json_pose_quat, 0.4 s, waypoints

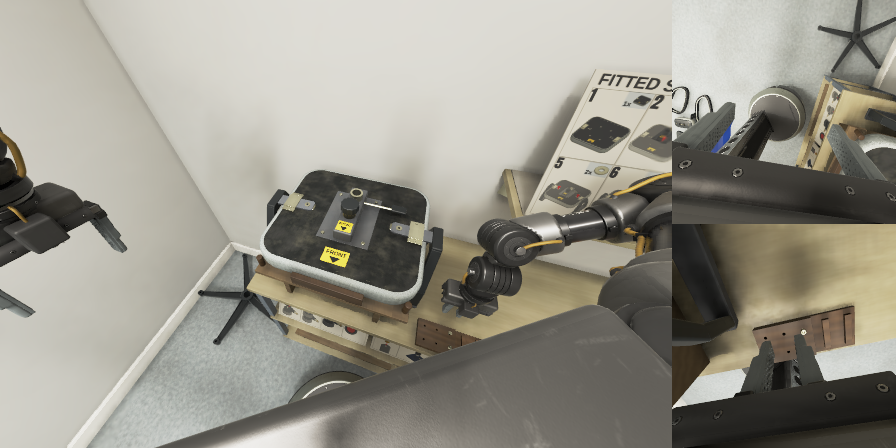R 250 -390 121, 0 0 -100, -56 -83 0, 26. L 378 313 453, -11 12 -99, 81 -57 -16, 110. Base. Head -15 50. Camera 124 -20 753, 62 -17 -77, -26 -97 0
{"right": {"position": [0.250, -0.390, 0.121], "rotation": [0.001, 0.956, -0.295, 0.001], "gripper": 0.026}, "left": {"position": [0.378, 0.313, 0.453], "rotation": [0.081, -0.885, -0.459, 0.022], "gripper": 0.110}, "base": [0.000, 0.000, 0.000], "head": [-0.262, 0.872]}

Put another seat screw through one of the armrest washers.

{"right": {"position": [0.178, -0.376, 0.066], "rotation": [-0.001, 0.955, -0.295, 0.001]}, "left": {"position": [0.377, 0.313, 0.453]}}
